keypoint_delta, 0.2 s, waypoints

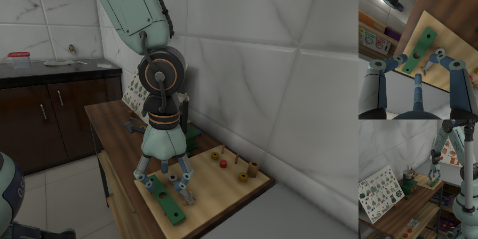R -22 318 317, 0 100 0, 83 -1 56, 53, tips 0 -35 147, 30 18 147, -30 17 147. Base. Camera 394, 2 45 89, 100 -4 0

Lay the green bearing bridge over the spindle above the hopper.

R500511499502500502495500497t500500500i500500500m500500500
